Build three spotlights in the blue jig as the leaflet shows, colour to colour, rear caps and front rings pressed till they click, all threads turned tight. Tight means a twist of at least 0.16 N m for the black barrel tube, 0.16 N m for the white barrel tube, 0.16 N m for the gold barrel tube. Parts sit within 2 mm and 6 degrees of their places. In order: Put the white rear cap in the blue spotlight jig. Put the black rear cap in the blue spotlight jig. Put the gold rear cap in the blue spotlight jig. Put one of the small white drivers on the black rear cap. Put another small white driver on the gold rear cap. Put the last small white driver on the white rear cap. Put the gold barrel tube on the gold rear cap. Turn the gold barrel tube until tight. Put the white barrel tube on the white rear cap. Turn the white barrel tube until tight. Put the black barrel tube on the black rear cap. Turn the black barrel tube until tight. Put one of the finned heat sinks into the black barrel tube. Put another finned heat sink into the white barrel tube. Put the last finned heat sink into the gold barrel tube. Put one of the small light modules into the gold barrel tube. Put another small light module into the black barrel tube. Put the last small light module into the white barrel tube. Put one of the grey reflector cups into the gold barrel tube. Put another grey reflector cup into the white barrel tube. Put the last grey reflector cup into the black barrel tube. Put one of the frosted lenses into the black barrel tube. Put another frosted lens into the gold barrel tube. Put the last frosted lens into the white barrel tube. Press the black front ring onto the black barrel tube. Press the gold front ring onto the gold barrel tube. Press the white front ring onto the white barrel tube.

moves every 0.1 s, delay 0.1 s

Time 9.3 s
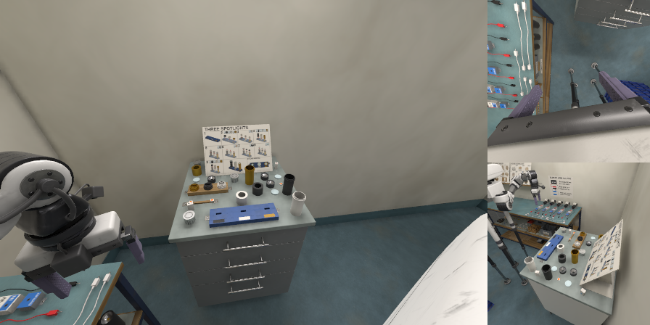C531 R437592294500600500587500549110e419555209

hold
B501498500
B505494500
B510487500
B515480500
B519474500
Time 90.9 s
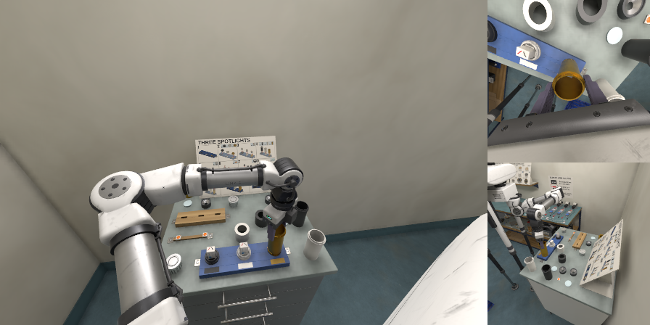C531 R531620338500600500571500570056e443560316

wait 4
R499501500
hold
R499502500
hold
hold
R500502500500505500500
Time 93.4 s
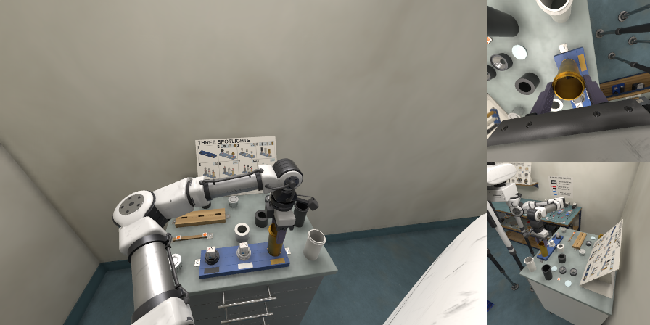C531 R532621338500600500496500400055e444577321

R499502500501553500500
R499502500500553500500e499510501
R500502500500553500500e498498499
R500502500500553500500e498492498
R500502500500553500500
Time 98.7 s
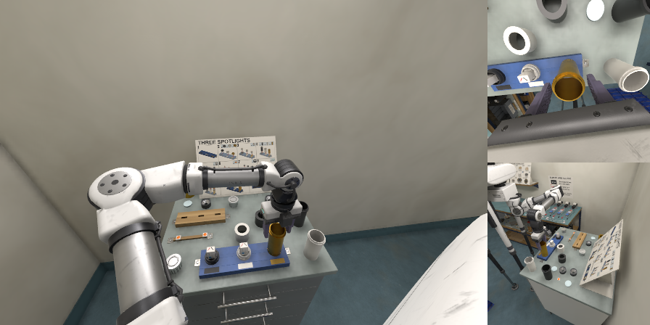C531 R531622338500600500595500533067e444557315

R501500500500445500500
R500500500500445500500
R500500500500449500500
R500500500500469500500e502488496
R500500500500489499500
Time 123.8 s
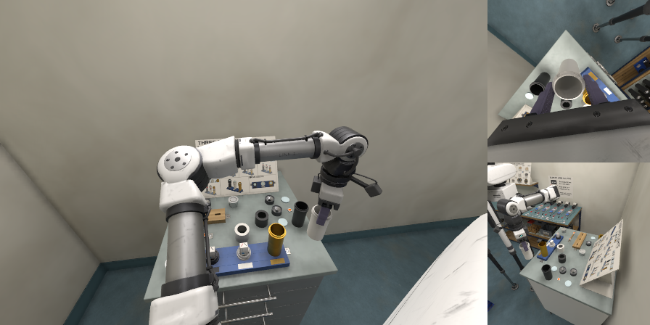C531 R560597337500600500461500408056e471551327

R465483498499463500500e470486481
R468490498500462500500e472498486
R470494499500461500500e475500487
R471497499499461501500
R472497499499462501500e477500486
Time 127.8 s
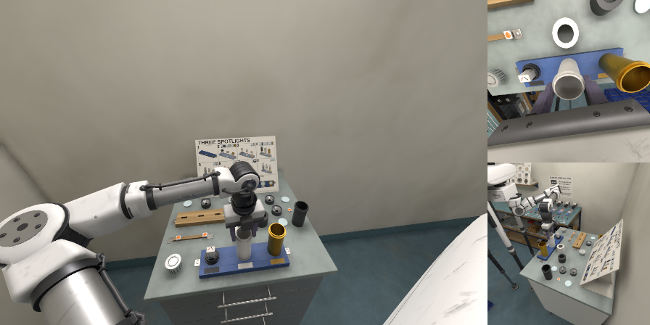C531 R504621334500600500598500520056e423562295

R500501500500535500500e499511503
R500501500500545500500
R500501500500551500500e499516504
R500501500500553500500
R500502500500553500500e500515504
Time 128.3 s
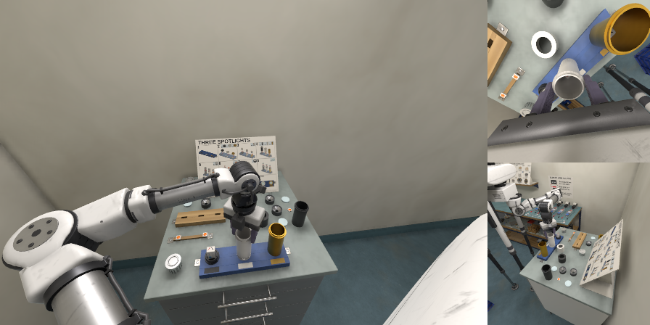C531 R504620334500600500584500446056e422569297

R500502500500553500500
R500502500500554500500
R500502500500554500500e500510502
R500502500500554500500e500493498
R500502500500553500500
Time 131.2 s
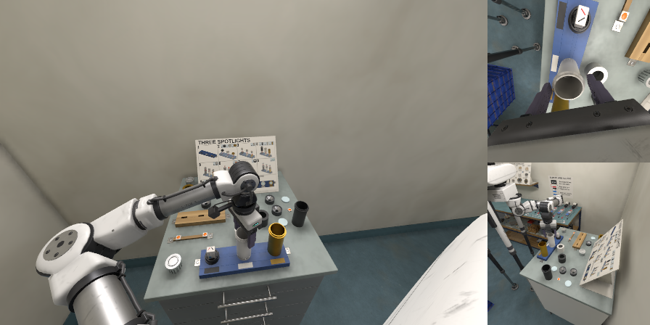C531 R505621335501600500446500584068e423581301

hold
R499501500499477501500
R499502499499454501500e499490498
R500501499500446500500e497486495
R500500500501446500500
R500500500500445500500e498484495
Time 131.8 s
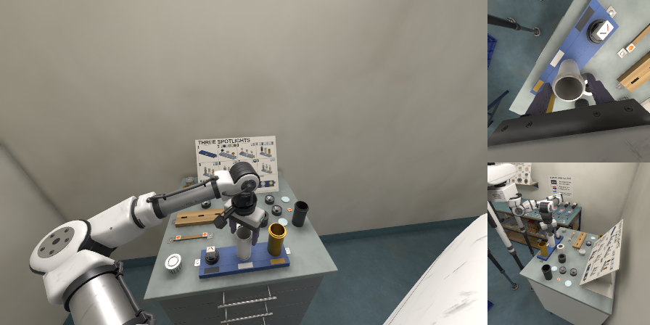C531 R504621334500600500410500544068e422578300

R500500500500445500500
R500500500500445500500e498486495
R500500500500446500500
R500500500500446500500e500483495
R500500501501445500500
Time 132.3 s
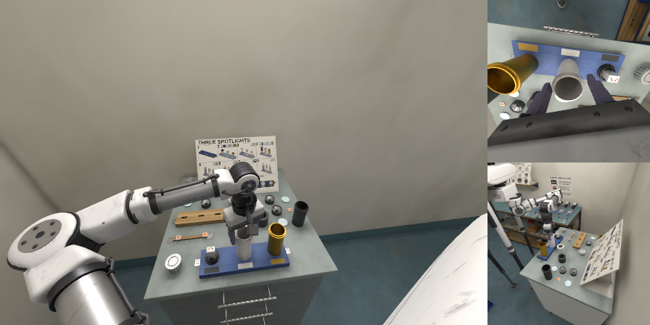C531 R504621334500600500416500446068e422570298

R500499500500445500500e501481494
R500499500500445499500
R500500500500445500500e502480494
R500500500500446500500
R500500500500446500500e502490497
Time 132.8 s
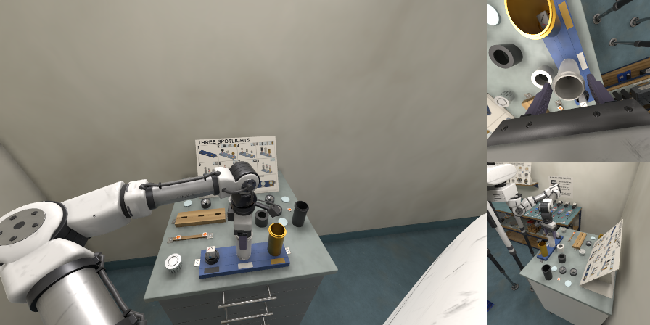C531 R504621334500600500505500400068e423560295

R500500500500445500500e500498499
R500500500500445500500
R500500500500446500500e499502501
R500500500500446499500
R500500500500445499500e499505501
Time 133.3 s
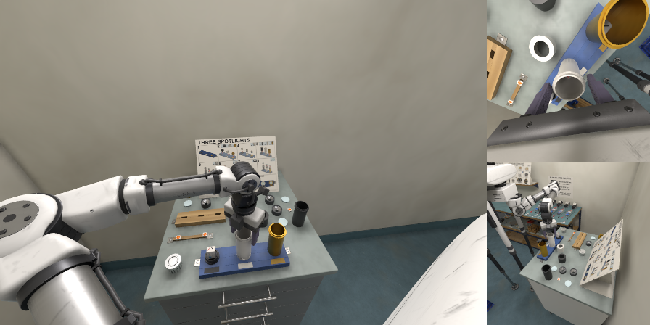C531 R504621334500600500588500452068e424557294

R500500500500445500500
R501500500500445500500e500501501
R500500500500445500500e500503501
R500500500500446500500
R500500500500446500500e500499500
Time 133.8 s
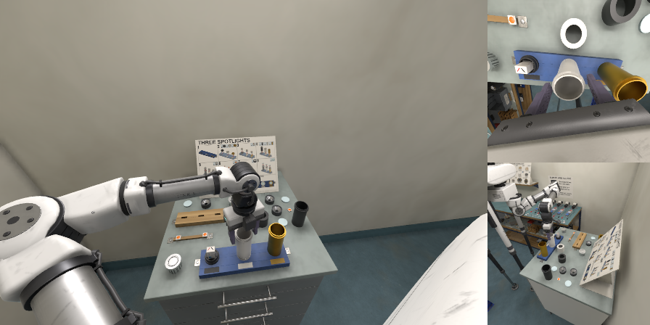C531 R504621334500600500586500552068e424557294

R500500500500445499500
R500500500500445499500
R500500500500449500500
R500500500500468500500
hold
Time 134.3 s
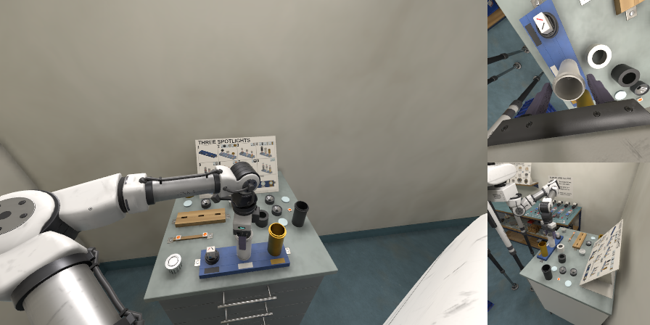C531 R504621334500600500502500600068e425552293

hold
hold
R500500500500500500460
R500500500500500500460
R500500500500500500460
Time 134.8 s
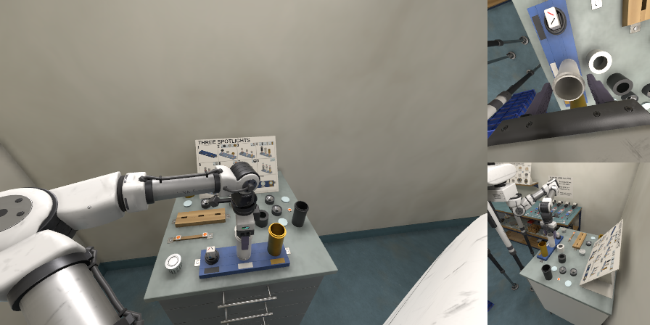C531 R504621334500600500492500600066e425552292

R500500500500500500460
R500500500500500500490
R500500500500500500490
R500500500500500500490
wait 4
R501500501500506500500
R501500501500513500500
R501500501500525500500
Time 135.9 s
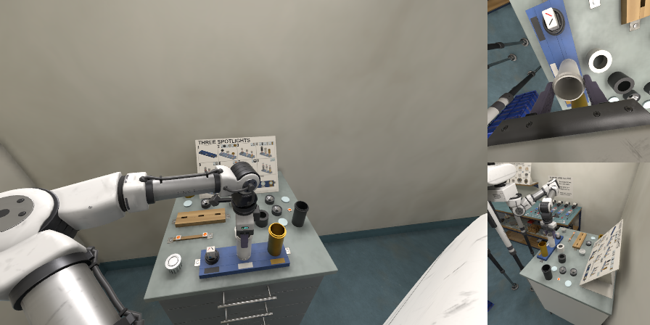C531 R504621334500600500498500600055e425552293

R501500501500536500500
R501500500500546500500e497516505
R501500500500552500500
R501500500500554500500
R500500500500555500500e498518505
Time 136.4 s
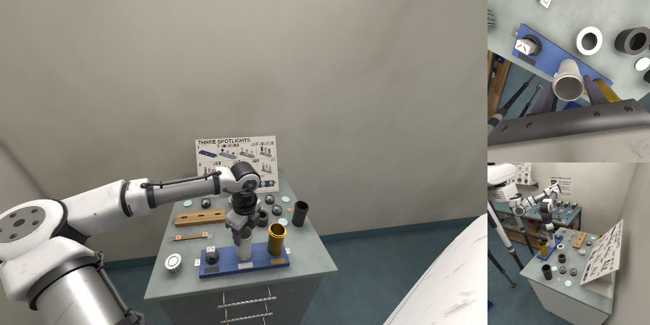C531 R504621335500600500569500572055e423560295

R500500500500555500500
R500500500500555500500
R500500500500554500500e500516505
R500500500500554500500
R500500500500554501500e501514505
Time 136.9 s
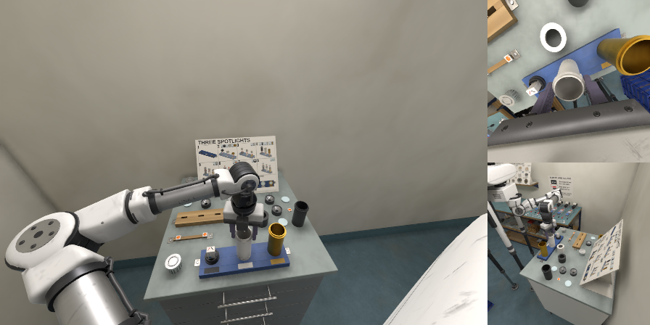C531 R504621335500600500598500478055e422570297

R500500500500554501500
R500500500500555500500e500513503
R500500500500555500500e500500500
R500500500500554500500e499493498
R500500500500554500500
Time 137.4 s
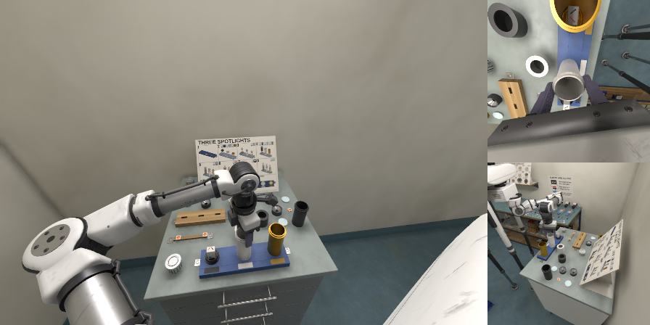C531 R505621335500600500522500402055e422575299

R500500500500554500500e501505502
R500500500500554500500e499494498
R500500500500555500500e499498499
R500501500500555500500e499507501
R500500500500554500500e500495499
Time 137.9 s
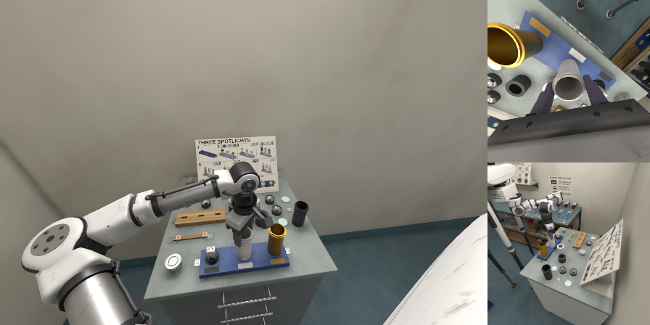C531 R505621335500600500427500431055e422577300

R500500500500554500500e499493498
R500500500500554500500
R500500501500555500500e499502500
R500500501500555500500e499493498
R500500500500554500500
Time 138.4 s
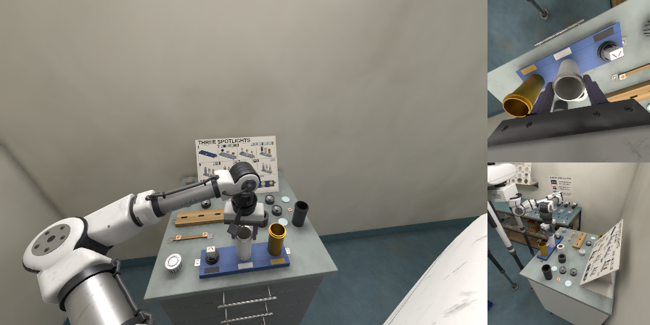C531 R505621334500600500401500517055e423576299

R500500500500554500500e501511503
R500501500500551500500
R500500500500532500500
hold
hold
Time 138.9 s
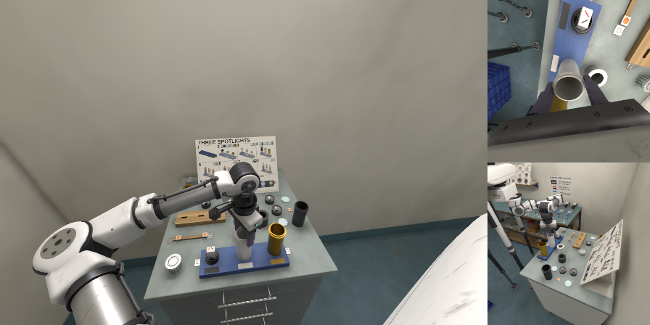C531 R504621334500600500443500582055e423580300

R500500500500500500500
Re499498499
hold
hold
R501500500500500500512
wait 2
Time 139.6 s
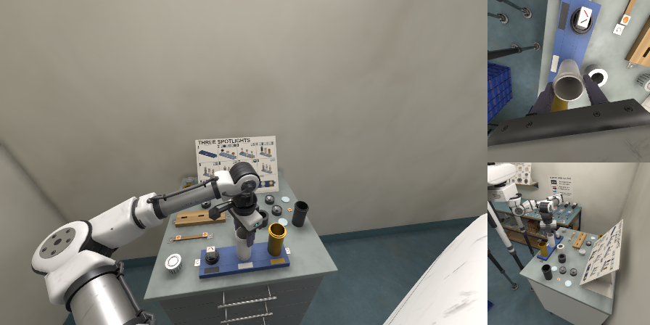C531 R504621334500600500443500582055e423579300

hold
hold
hold
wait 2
R499500500500477500500e500492498
R499500500500454500500
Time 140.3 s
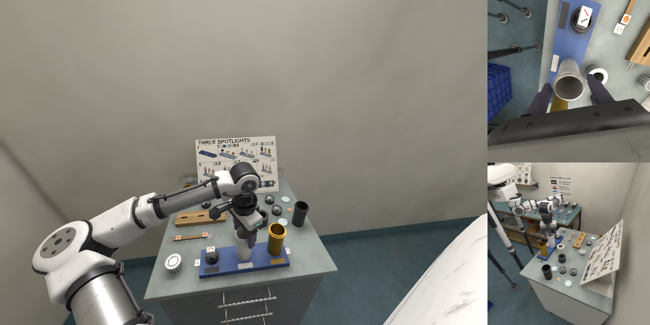C531 R505621334500600500439500580067e423579300

R500500500500446500500e499485496
R500500501500446500500
R500500501500446500500e500484496
R500500500501446500500
R500500500501445500500e500484495
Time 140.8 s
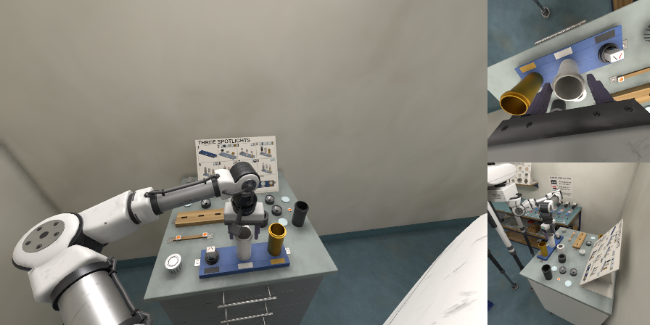C531 R504621335500600499400500491067e422572298

R500500500500445500500
R500500500500446500500e501482495
R501499500500446499500
R500499500500446499500e502482494
R500500500500446500500
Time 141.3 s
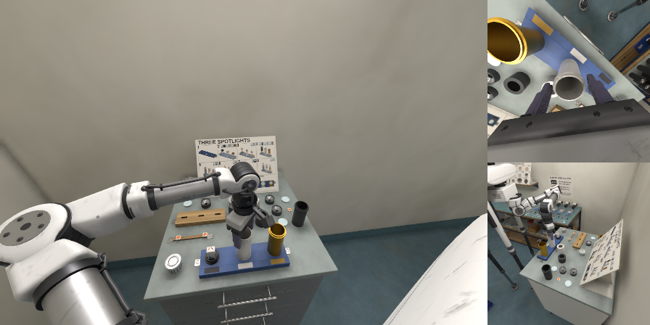C531 R505621335500600500457500410067e423563296

R500500500500446500500e504481495
R500500500500446500500e501494498
R500500500500445500500
R500500500500445500500e500502501
R500500500500446500500e499503501
